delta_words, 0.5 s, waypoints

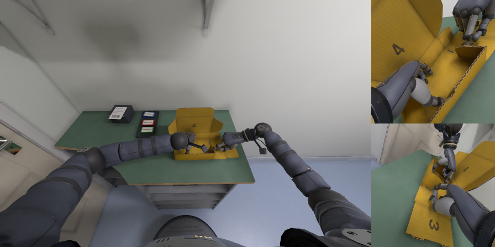R 209 607 367, -26 97 2, -96 -26 5, 0, tips 33 78 95, 29 109 121, 5 40 64, -10 37 59, -22 38 54. L 26 596 374, 1 100 0, -35 1 -94, 48, tips 15 -3 124, 15 -89 125, 6 -44 71, -10 -41 63, -21 -40 57. Base. Head -2 47. Camera 1463, 0 73 68, 100 0 0

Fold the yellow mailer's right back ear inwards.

R right 71 up 16 away 55 tipaway 7 cw 12 tipright 1t500500500i500500500m500500500r500500500l501499501 L left 3 down 13 near 1 tipnear 1 tipleft 1 close 2t500498500i501500501m500500501r500500501l500500500 B500500500
